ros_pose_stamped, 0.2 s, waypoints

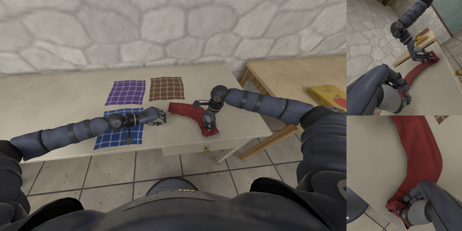R 408 -226 832, -64 -11 -76, 75 13 -65, 0, tips 16 40 124, 21 54 126, 4 51 125, -13 47 122, -27 49 109. L 446 23 878, 18 -50 -85, -29 80 -53, 8, tips 15 -35 124, 21 -58 125, 4 -58 125, -12 -59 122, -28 -61 109. Base. Head -5 55. Camera 122 -6 1395, 57 -5 -82, -9 -100 0
right_pose: {position: {x: 0.4080, y: -0.2259, z: 0.8315}, orientation: {x: -0.604, y: -0.717, z: 0.267, w: 0.223}}
right_gripper: {position: 0.0000}
right_thumb: {thumb_x: 0.0161, thumb_y: 0.0403, thumb_z: 0.1240}
right_index: {index_x: 0.0215, index_y: 0.0545, index_z: 0.1260}
right_middle: {middle_x: 0.0041, middle_y: 0.0507, middle_z: 0.1247}
right_ring: {ring_x: -0.0127, ring_y: 0.0473, ring_z: 0.1217}
right_little: {little_x: -0.0271, little_y: 0.0495, little_z: 0.1087}
left_pose: {position: {x: 0.4456, y: 0.0232, z: 0.8777}, orientation: {x: -0.165, y: 0.947, z: -0.272, w: 0.045}}
left_gripper: {position: 0.0079}
left_thumb: {thumb_x: 0.0149, thumb_y: -0.0353, thumb_z: 0.1240}
left_index: {index_x: 0.0208, index_y: -0.0581, index_z: 0.1252}
left_middle: {middle_x: 0.0038, middle_y: -0.0583, middle_z: 0.1249}
left_ring: {ring_x: -0.0123, ring_y: -0.0587, ring_z: 0.1216}
left_little: {little_x: -0.0278, little_y: -0.0611, little_z: 0.1092}
base: {forward: 0.0000, left: 0.0000, turn_left: 0.000}
head: {pan: -0.087, tilt: 0.959}

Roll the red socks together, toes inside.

right_pose: {position: {x: 0.4121, y: -0.2254, z: 0.8264}, orientation: {x: -0.593, y: -0.705, z: 0.297, w: 0.252}}
right_thumb: {thumb_x: 0.0169, thumb_y: 0.0545, thumb_z: 0.1188}
right_index: {index_x: 0.0203, index_y: 0.0436, index_z: 0.1220}
right_middle: {middle_x: 0.0044, middle_y: 0.0470, middle_z: 0.1229}
right_little: {little_x: -0.0270, little_y: 0.0495, little_z: 0.1087}
left_pose: {position: {x: 0.4456, y: 0.0229, z: 0.8777}, orientation: {x: -0.165, y: 0.947, z: -0.272, w: 0.045}}
left_thumb: {thumb_x: 0.0148, thumb_y: -0.0353, thumb_z: 0.1240}
left_middle: {middle_x: 0.0038, middle_y: -0.0584, middle_z: 0.1251}
left_little: {little_x: -0.0278, little_y: -0.0611, little_z: 0.1093}
